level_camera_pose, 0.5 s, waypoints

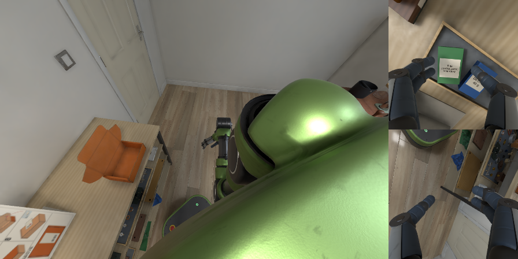R 97 799 413, -54 82 -19, -77 -57 -28, 68, tips 0 -43 146, 12 42 147, -12 41 146. L -748 737 -514, 6 98 -17, -95 1 -32, 66, tips 0 42 145, 12 -41 146, -12 -41 147. Base. Camera 1603, 0 82 57, 100 0 0
R524700353446582481423443472068t500500500i500500500m500500500 L313684121506598483405501468066t500500500i500500500m500500500 B500500500

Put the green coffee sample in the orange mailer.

L314694122506598484406500467074t500504500i500496500m500496500
